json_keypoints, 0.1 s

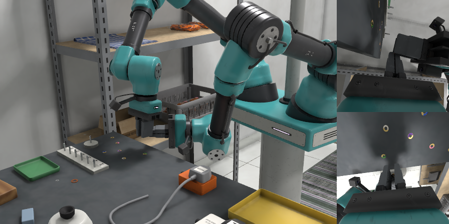R 621 5 58, 10 2 -99, 21 -98 0, 11. L 586 -8 47, 84 -55 1, -1 0 100, 0. Camera 1144 989 502, -50 -80 -33, -84 54 -3
{"right": {"points": [609.4, 2.0, 177.2, 618.0, 20.2, 57.8, 624.6, -10.4, 57.8]}, "left": {"points": [485.9, 58.0, 46.1, 586.2, -7.8, 57.2, 586.4, -7.8, 36.8]}}

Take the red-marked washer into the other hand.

{"right": {"points": [609.3, 2.1, 177.4, 618.3, 19.0, 58.1, 624.3, -8.9, 58.0]}, "left": {"points": [486.4, 57.8, 46.2, 586.6, -8.0, 63.2, 586.9, -8.0, 30.9]}}
